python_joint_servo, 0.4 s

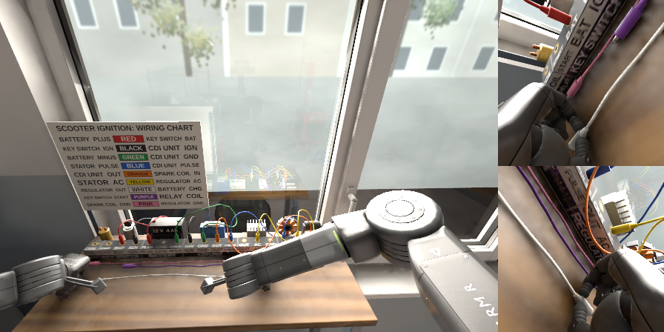R joints 97 10 -118 99 -130 89 -89, 493 -71 -1, 3 -44 -90, 100 -1 5, 1, tips 18 35 106, 18 57 107, 7 44 66, -10 40 59, -21 40 54. L joints 100 73 -121 104 -147 56 -125, 489 484 -2, 0 44 -90, -100 -8 -4, 1, tips 18 -35 105, 18 -57 107, 6 -43 66, -10 -41 59, -21 -40 53. Torso joints 274. Base. Camera 113 -1 547, 90 -3 -43, -3 -100 0
right.servo_j([1.701, 0.181, -2.066, 1.734, -2.270, 1.547, -1.549])
right.gripper.move(0.001)
right.move_thumb(0.018, 0.035, 0.106)
right.move_index(0.018, 0.057, 0.107)
right.move_middle(0.007, 0.044, 0.066)
right.move_ring(-0.010, 0.040, 0.059)
right.move_little(-0.021, 0.040, 0.054)
left.servo_j([1.740, 1.270, -2.116, 1.819, -2.562, 0.973, -2.180])
left.gripper.move(0.001)
left.move_thumb(0.018, -0.035, 0.105)
left.move_index(0.018, -0.057, 0.107)
left.move_middle(0.006, -0.043, 0.066)
left.move_ring(-0.010, -0.041, 0.059)
left.move_little(-0.021, -0.040, 0.053)
torso.move(0.274)
base.move(0.000, 0.000, 0.000)

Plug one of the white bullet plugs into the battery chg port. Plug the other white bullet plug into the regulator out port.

right.servo_j([1.733, 0.182, -2.044, 1.753, -2.235, 1.566, -1.564])
right.gripper.move(0.000)
right.move_thumb(0.019, 0.042, 0.102)
right.move_index(0.019, 0.051, 0.104)
right.move_middle(0.007, 0.045, 0.062)
right.move_ring(-0.011, 0.042, 0.057)
right.move_little(-0.021, 0.042, 0.051)
left.servo_j([1.790, 1.294, -2.091, 1.863, -2.509, 1.028, -2.241])
left.gripper.move(0.000)
left.move_thumb(0.019, -0.039, 0.104)
left.move_index(0.019, -0.052, 0.105)
left.move_middle(0.006, -0.044, 0.063)
left.move_ring(-0.011, -0.042, 0.056)
left.move_little(-0.021, -0.041, 0.051)
